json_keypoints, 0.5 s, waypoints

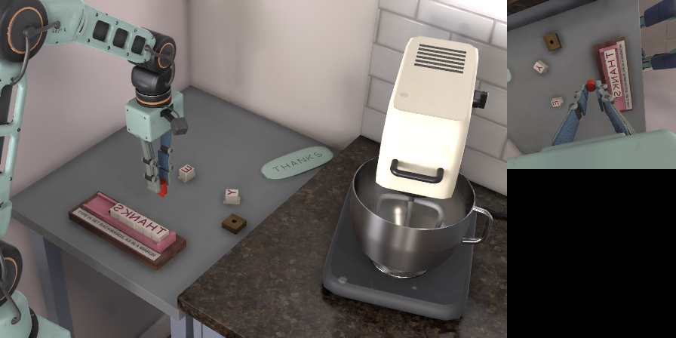R 471 -17 963, 1 -1 -100, -99 12 -1, 19. Base. Camera -486 -730 1903, 70 37 -61, 49 -87 3
{"arm": {"points": [469.9, -15.9, 1082.5, 490.3, -19.4, 962.7, 451.4, -14.6, 962.4]}, "base": [0.0, 0.0, 0.000]}

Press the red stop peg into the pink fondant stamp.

{"arm": {"points": [424.2, 77.0, 1064.9, 434.4, 75.2, 945.0, 414.5, 77.7, 944.9]}, "base": [0.0, -0.2, 0.000]}
